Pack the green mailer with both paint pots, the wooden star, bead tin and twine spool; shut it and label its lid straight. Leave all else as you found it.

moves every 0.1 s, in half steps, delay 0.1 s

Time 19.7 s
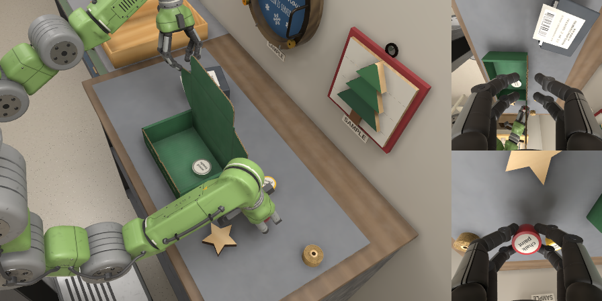C553 R525708362533591525447496584024t519480646i518520646m482519646r482480646e437684320 L477667451515595473586500550024t518520647i518480647m482480647r482520647e409635426

R402454552496504498500
R407458562491504509500
R410462569488502518500
R410472573487502522500
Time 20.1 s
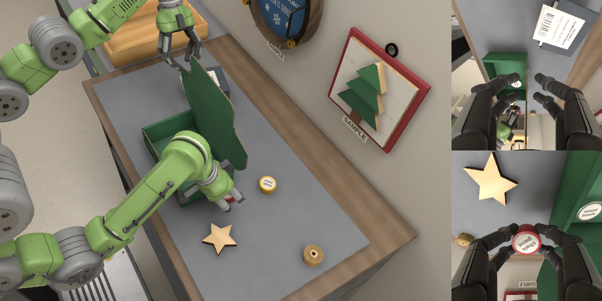C553 R505699373533592520449500586024t519480646i518520646m482519646r482480646e432681321 L477668452515595473586500550024t518520647i518480647m482480647r482520647e410635426

R411490577485502526500
R415512577483502528500
R429546565485502526500
R446574549490502519500
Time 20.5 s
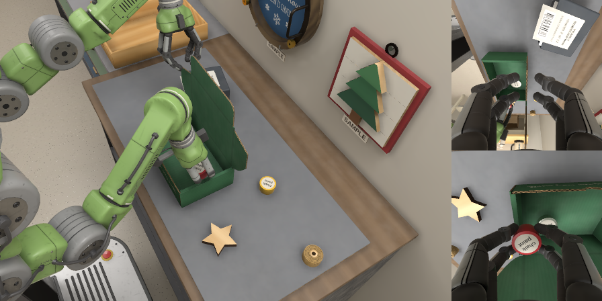C553 R487700388516598508451502587024t519480646i518520646m482519646r482480646e435674330 L477668452515595473586500550024t518520647i518480647m482480647r482520647e409635426

R465580530494500513500
R482572514497500508500
R492556503
R496540500
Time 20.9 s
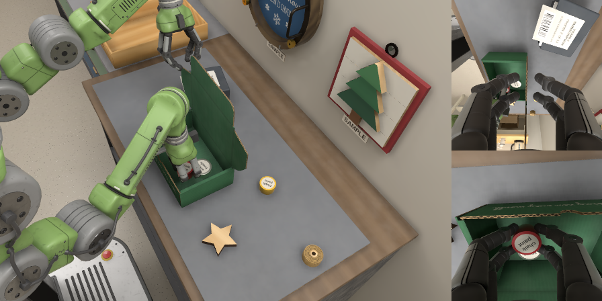C553 R480716394508600502451502587024t519480646i518520646m482519646r482480646e435681332 L478668452515595473586500550024t518520647i518480647m482480647r482520647e409635426

R498520498
R500506498t499508498i500488497m500488496r500513496
hold
Rt499508497i500488496
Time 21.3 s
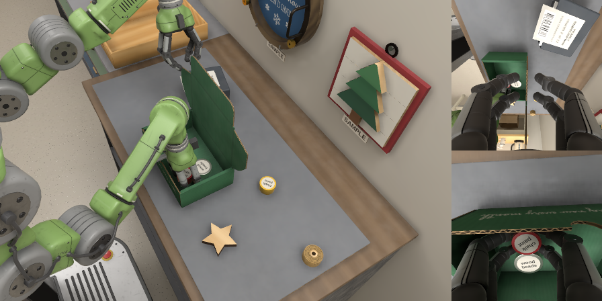C553 R480720394508600503451501587024t519480646i518520646m482519646r482480646e434682331 L477668452515595473586500550024t518520647i518480647m482480647r482520647e409635426

Rt499507497i500490496m500489496r500511496
Rt500503499i500496499m500496499r500504499
R498498498t501500500i500501500m500501500r500499500
Rt500499500i500501500m500501500r500499500
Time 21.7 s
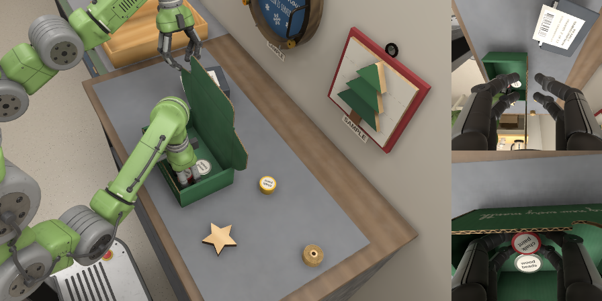C553 R480720394508600503451501587026t519479646i518521646m482520646r482478646e434682331 L477668452515595473586500550024t518520647i518480647m482480647r482520647e409635426

R500494498t500498500i500502500m500502500r500499500
R500474498t500498500i500502500m500502500r500498500
R502450498502498500500t500495500i500506500m500505500r500495500
R505422491504498500500t499489500i500512500m500511500r500489500
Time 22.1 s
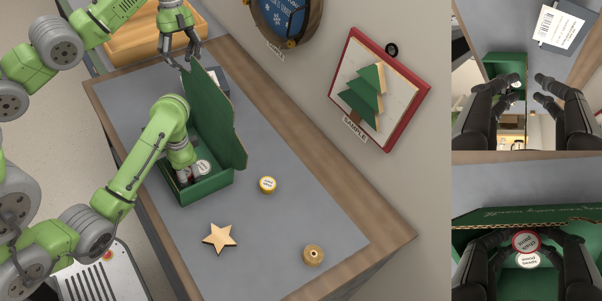C553 R480715394508600503451501587033t519475647i518524646m482523646r482476646e435680332 L478668452515595473586500550024t518520647i518480647m482480647r482520647e409635426

R514402480508496499500t499485500i500515500m500515500r500485500
R533406460516492500500t499488500i500513500m500514500r500487500
R555426439524486501500
R571464425528484501500
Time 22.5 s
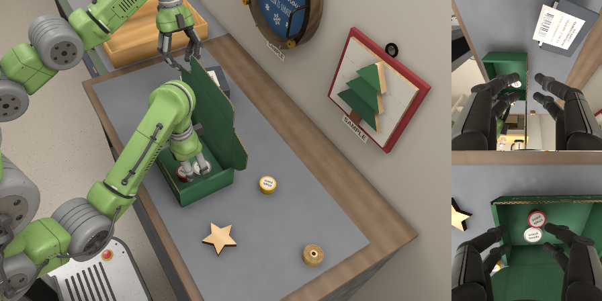C553 R487696386507599516446491583063t518461647i518539647m482539646r482461647e436672328 L477668452515595473586500550024t518520647i518480647m482480647r482520647e409635426

R583498417528484501500i500501500
R591518418524486501500
R593522422518488502500
R596520430511492505500
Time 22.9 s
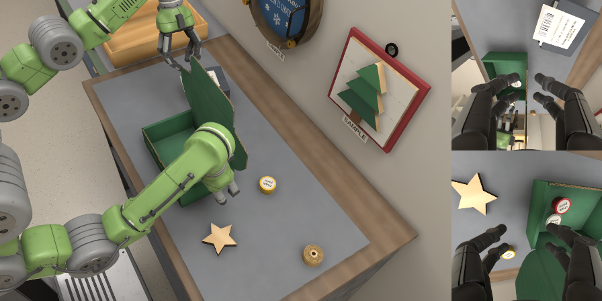C553 R506698370503594534437475574064t518460647i518540647m482540646r482460647e442676322 L478668452515595473586500550024t518520647i518480647m482480647r482520647e409635426

R601512437503494508500
R609506452493496511500
R612502474485498512500
R595506521481500512500
